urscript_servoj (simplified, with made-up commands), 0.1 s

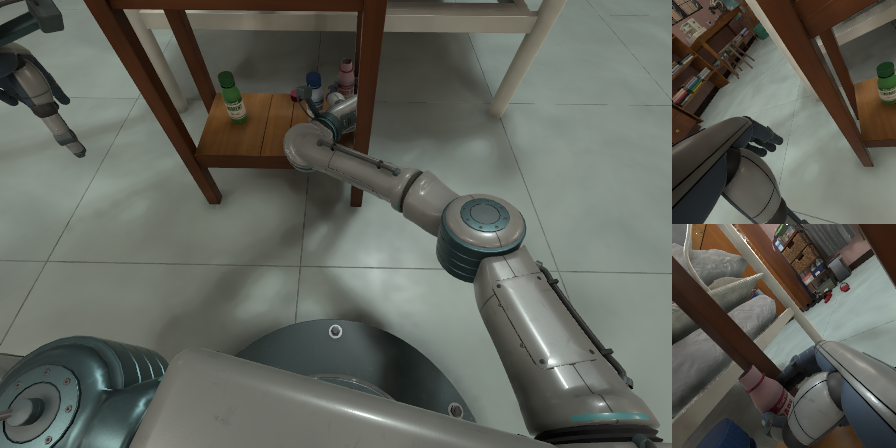R joints 80 -13 79 50 -27 96 -24, 725 138 235, 93 34 -16, 35 -94 4, 31, tips 18 23 122, 24 69 122, 11 68 127, -8 28 65, -17 31 57. L joints 93 107 127 128 27 137 -170, 351 449 382, 0 0 -100, -65 -76 0, 93, tips 15 10 122, 21 -103 119, 4 -105 123, -13 -106 119, -28 -102 98. Torso joints 22. Camera 116 16 663, 50 12 -86, 24 -97 0
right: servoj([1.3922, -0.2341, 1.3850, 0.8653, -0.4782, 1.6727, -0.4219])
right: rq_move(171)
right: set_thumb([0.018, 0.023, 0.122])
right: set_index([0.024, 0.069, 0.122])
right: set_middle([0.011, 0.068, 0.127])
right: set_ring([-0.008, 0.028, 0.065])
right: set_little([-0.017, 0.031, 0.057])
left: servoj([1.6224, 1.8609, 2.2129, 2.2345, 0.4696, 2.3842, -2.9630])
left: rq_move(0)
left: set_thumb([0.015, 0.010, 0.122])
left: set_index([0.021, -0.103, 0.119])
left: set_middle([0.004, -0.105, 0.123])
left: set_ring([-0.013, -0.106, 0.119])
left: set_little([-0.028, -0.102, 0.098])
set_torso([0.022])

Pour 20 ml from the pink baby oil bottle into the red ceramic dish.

right: servoj([1.3890, -0.2342, 1.3844, 0.8648, -0.4758, 1.6720, -0.4222])
right: rq_move(210)
right: set_thumb([0.017, 0.036, 0.119])
right: set_index([0.024, 0.068, 0.122])
right: set_middle([0.008, 0.055, 0.123])
right: set_ring([-0.008, 0.028, 0.063])
right: set_little([-0.016, 0.031, 0.057])
